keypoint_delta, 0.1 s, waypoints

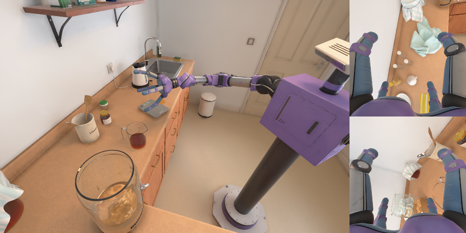R -164 483 794, -92 10 -39, 25 89 -38, 195, tips 0 -110 179, 110 0 179, 0 109 179, -109 0 179. L 635 255 -146, -64 75 -14, -46 -23 86, 195, tips 0 110 179, 110 0 179, 0 -110 179, -110 0 179. Camera 1750, 3 64 77, 100 -5 0

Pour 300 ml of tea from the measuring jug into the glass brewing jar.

R501498495484529524514503491t500500500i500500500m500500500r500500500 L500500500
